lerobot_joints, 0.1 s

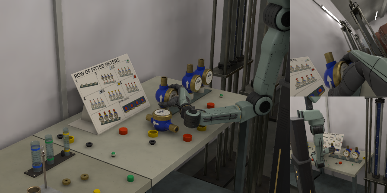R joints -77 3 88 -95 -95 143, 427 354 105, 94 21 -28, 33 -79 51, 85, tips 20 4 148, 27 110 150, 4 108 150, -17 102 146. Torso joints 650. Base. Camera -1325 1572 941, 79 -49 -37, -53 -85 0
{"j1.pos": -77.1, "j2.pos": 3.2, "j3.pos": 88.0, "j4.pos": -95.1, "j5.pos": -95.2, "j6.pos": 143.0, "grip.pos": 74, "thumb_x.pos": 19.8, "thumb_y.pos": 4.2, "thumb_z.pos": 148.3, "index_x.pos": 26.7, "index_y.pos": 109.9, "index_z.pos": 149.9, "middle_x.pos": 3.8, "middle_y.pos": 107.7, "middle_z.pos": 149.9, "ring_x.pos": -17.0, "ring_y.pos": 102.3, "ring_z.pos": 145.6, "t1.pos": 650.1, "forward.pos": 0.0, "left.pos": 0.0, "turn_left.pos": 0.0}

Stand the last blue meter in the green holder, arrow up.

{"j1.pos": -77.1, "j2.pos": 3.2, "j3.pos": 88.0, "j4.pos": -95.1, "j5.pos": -95.2, "j6.pos": 142.9, "grip.pos": 79, "thumb_x.pos": 19.8, "thumb_y.pos": 2.2, "thumb_z.pos": 148.2, "index_x.pos": 26.7, "index_y.pos": 111.9, "index_z.pos": 149.9, "middle_x.pos": 4.8, "middle_y.pos": 109.7, "middle_z.pos": 149.9, "ring_x.pos": -16.9, "ring_y.pos": 109.6, "ring_z.pos": 145.5, "t1.pos": 650.3, "forward.pos": 0.0, "left.pos": 0.0, "turn_left.pos": 0.0}
